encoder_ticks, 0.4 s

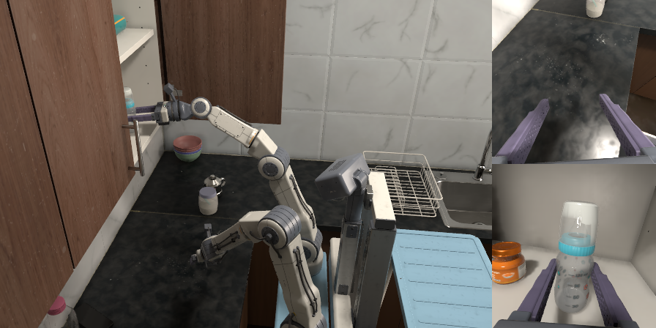R joints 10 16 48 33 36 150, 884 -212 684, 98 15 -9, 16 -99 1, 50. L joints -29 11 126 71 25 82, 629 -116 187, 28 -60 -75, -91 -42 0, 80. Torso joints 700. Camera 333 1096 1305, 11 -86 -51, -99 -12 0
2162,2231,2591,2423,2462,3756,50,1720,2168,3481,2858,2327,2977,80,700

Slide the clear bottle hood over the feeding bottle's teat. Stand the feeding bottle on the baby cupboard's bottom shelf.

2162,2214,2642,2451,2434,3722,40,1720,2168,3481,2858,2327,2977,80,700
